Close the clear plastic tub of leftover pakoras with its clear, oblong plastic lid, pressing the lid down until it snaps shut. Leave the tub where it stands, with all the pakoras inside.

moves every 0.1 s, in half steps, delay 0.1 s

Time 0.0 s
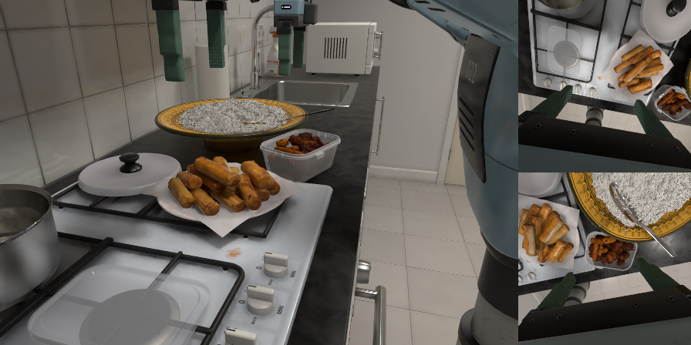C522 R513524451500600500529500596110e580483484 L478514378500600501530499595110e485472304

hold
R502506503500504500500
R506516508500508500500
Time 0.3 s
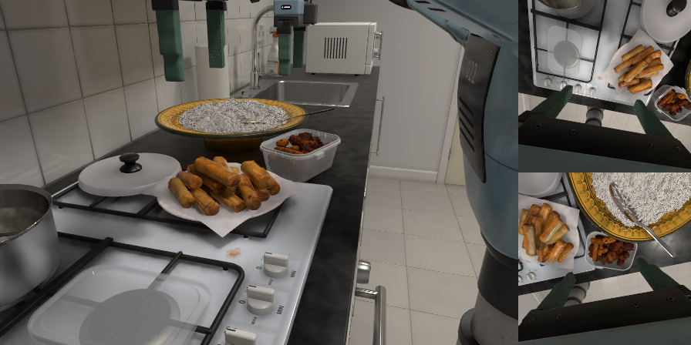C522 R513525451500600500531500595110e580483484 L478514378500600501530499595110e485472304

R512534516500514500500
R519550523500522500500
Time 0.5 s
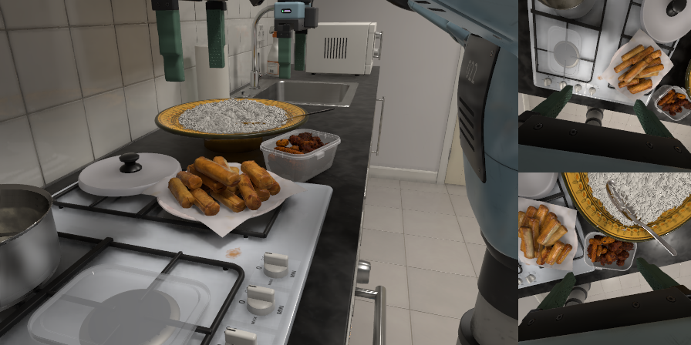C522 R514528453499600500535500594110e582485485 L478514378500600501530499595110e485472304

R523558528500528500500
R523560528500530500500
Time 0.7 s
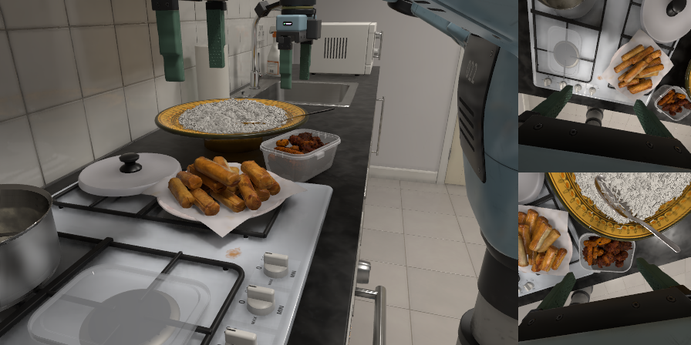C522 R517534456500600500545500589110e585489486 L478514378500600501530499595110e485472304

R523560528500530500500
R523560528500528500500
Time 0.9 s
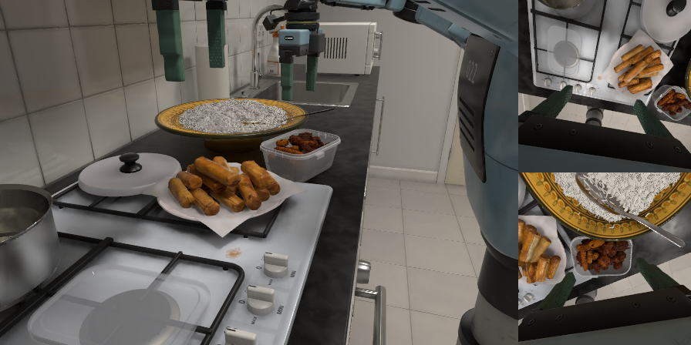C522 R519541459500600500555500584110e589493488 L478514378500600501530499595110e485472304

R518550524500522500500
R513536518502516499500
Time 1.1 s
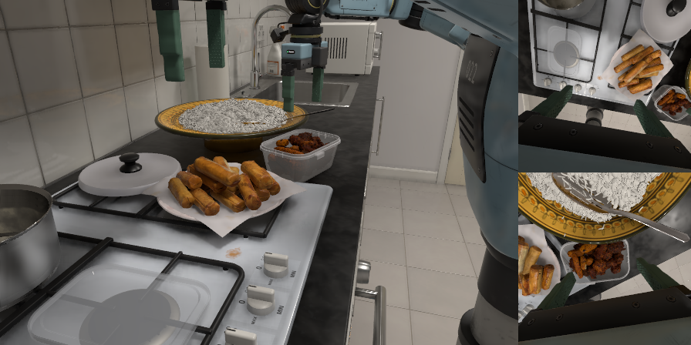C522 R521547462500600500562500579110e592496488 L478514378500600501530499595110e485472304

R507520510500510500500
R502508503500504500500
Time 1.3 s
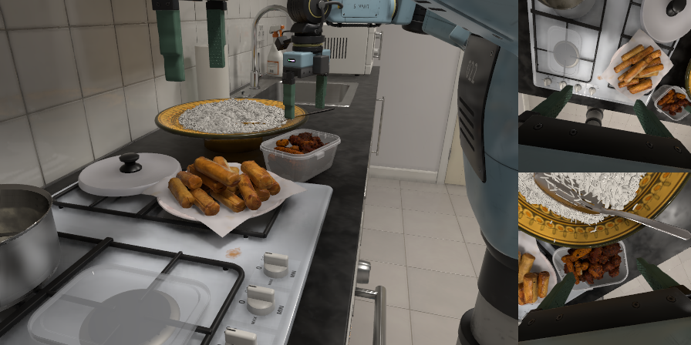C522 R522549463500600500565500576110e593498488 L478514378500600501530499595110e485472304

hold
hold
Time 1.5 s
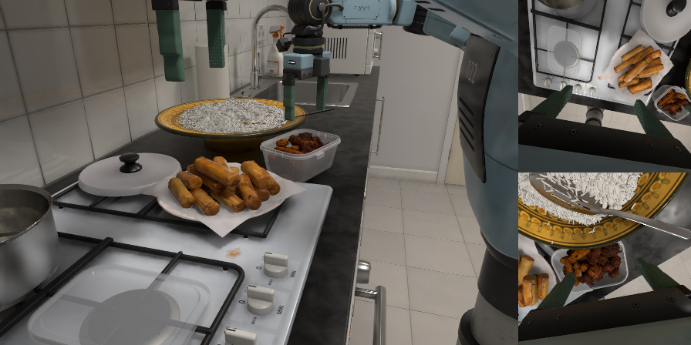C522 R522550463500600500566500576110e593498488 L478514378500600501530499595110e485472304

R500502500
R495514504
R490528510
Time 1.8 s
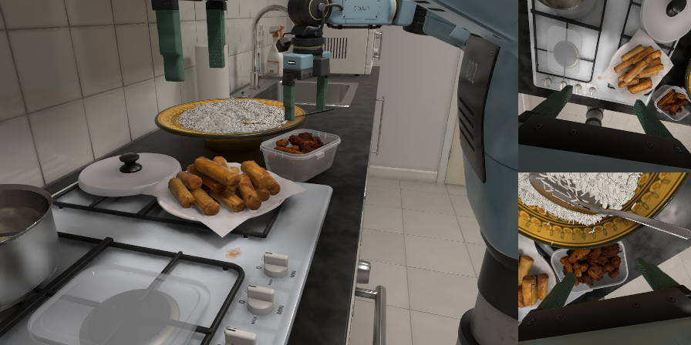C522 R522550463500600500565500576110e593498488 L478514378500600501530499595110e485472304

R483538515e487498499
R482540516
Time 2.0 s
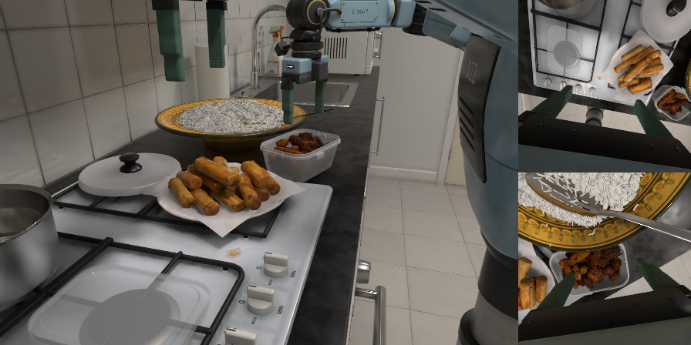C522 R521554464500600500566500576110e592498488 L478514378500600501530499595110e485472304

R484528512500500500500
R490516510
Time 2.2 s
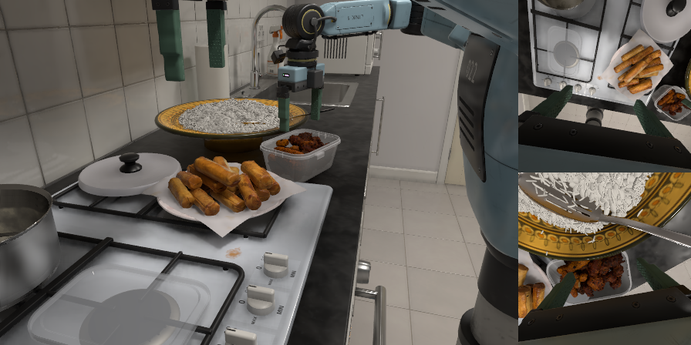C522 R519558466500600500565500576110e590498488 L478514378500600501530499595110e485472304

R492506509
R492500506
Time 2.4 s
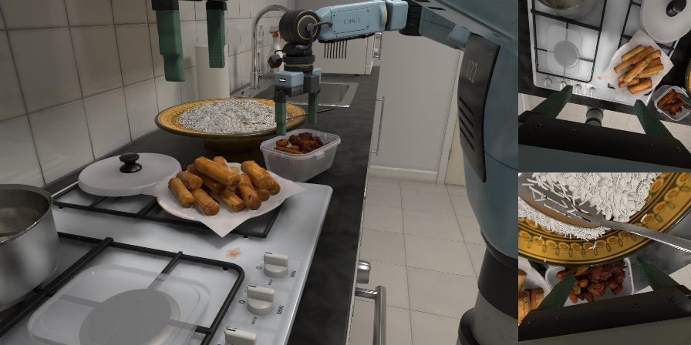C522 R518559467500600500566500575110e589498488 L478514378500600501530499595110e485472304

R494498505
R494500505
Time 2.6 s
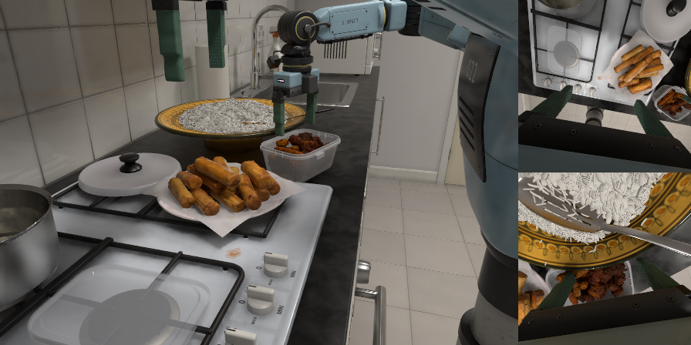C522 R517559468500600500565500576110e589498488 L478514378500600501530499595110e485472304

R492500506
R492500509
